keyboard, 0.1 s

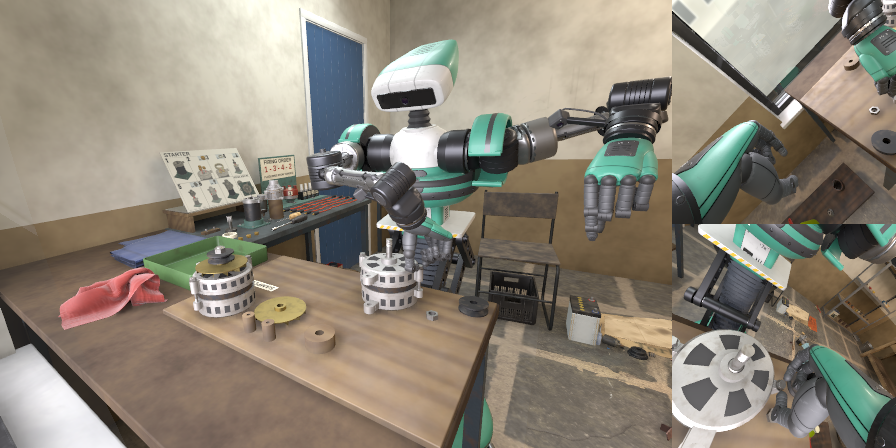R 168 273 622, 1 100 0, 78 0 63, 7, tips 18 31 107, 18 63 108, 7 43 74, -10 40 66, -22 39 59. L 397 151 477, 1 100 0, 73 0 69, 19, tips 15 -23 124, 15 -71 125, 6 -44 74, -10 -40 66, -21 -39 60. Base. Camera 371, -1 25 97, 100 5 0

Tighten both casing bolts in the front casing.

R> w1 x7 index 0 -1 1
